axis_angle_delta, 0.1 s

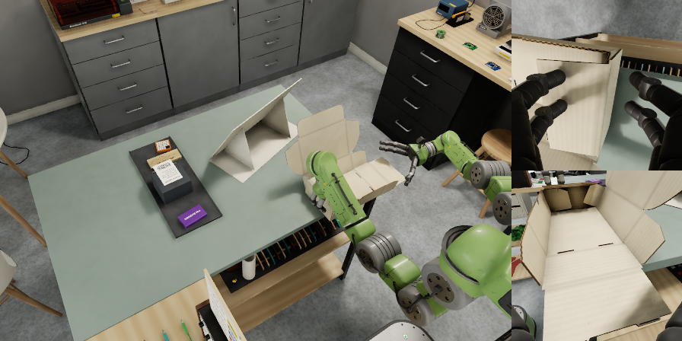R 606 -237 919, 25 94 -22, 97 -26 0, 126, tips 18 -101 127, 18 102 129, -18 102 129, -18 -102 129. L 572 107 950, 2 -32 -95, -4 95 -32, 65, tips 19 41 147, 18 -40 146, -18 -42 147, -18 41 147. Base. Camera -27 791 2075, 57 -35 -75, -51 -86 1

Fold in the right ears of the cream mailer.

right position: 0.5 0.6 -2.1; thumb: 0.0 0.0 0.0; index: 0.0 0.0 0.0; middle: 0.0 0.0 0.0; ring: 0.0 0.0 0.0
left position: -0.1 0.1 -0.5; rotation: 0.88 0.47 0.03 0.5; gripper: 5.0; thumb: 0.0 0.0 0.0; index: 0.0 0.6 0.1; middle: 0.0 0.1 0.0; ring: 0.0 0.0 0.0
base: 0.0 0.0 0.0
